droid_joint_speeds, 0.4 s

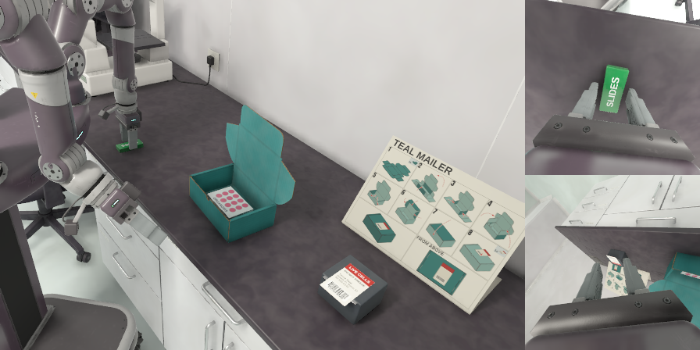R joints 2 9 38 132 0 -49 -45, 438 -203 233, 77 -3 -64, -43 72 -55, 39. L joints 76 32 51 100 0 -3 -32, 122 443 27, 0 -1 -100, -70 71 -1, 51. Torso joints 782. Base. Camera 660 -811 838, -3 82 -57, 99 11 10

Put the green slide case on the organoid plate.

[0.00, 0.01, 0.00, 0.00, 0.00, -0.01, 0.00, 0.59, 0.00, 0.09, -0.03, -0.02, -0.01, -0.05, 0.01, 0.48, 0.002, 0.000, 0.000, 0.000]
